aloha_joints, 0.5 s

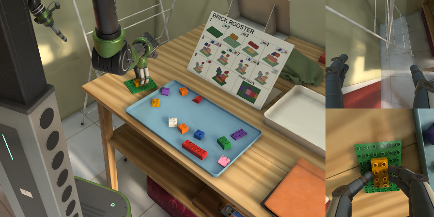R joints -3 -2 76 37 -51 116, 472 -148 29, 0 -1 -100, -64 -77 1, 28, tips 0 -21 145, 12 24 146, -12 24 147. L joints 18 -12 110 29 -92 27, 488 281 193, 66 10 -74, -42 -78 -47, 126, tips 0 75 145, 12 -74 147, -12 -74 147. Torso joints 816. Base. Camera -657 -661 951, 71 25 -66, 36 -93 4
[0.315, -0.211, 1.920, 0.499, -1.597, 0.478, 1.00, 0.000, 0.075, 0.145, 0.012, -0.074, 0.147, -0.012, -0.074, 0.147, -0.059, -0.027, 1.322, 0.639, -0.888, 2.016, 0.22, 0.000, -0.021, 0.145, 0.012, 0.024, 0.146, -0.012, 0.024, 0.147, 0.816, 0.000, 0.000, 0.000]

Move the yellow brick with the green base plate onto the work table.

[0.315, -0.211, 1.920, 0.499, -1.597, 0.478, 1.00, 0.000, 0.075, 0.145, 0.012, -0.074, 0.147, -0.012, -0.074, 0.147, -0.035, -0.037, 1.391, 0.623, -0.947, 2.034, 0.52, 0.000, -0.045, 0.145, 0.012, 0.045, 0.146, -0.012, 0.045, 0.147, 0.816, 0.000, 0.000, 0.000]
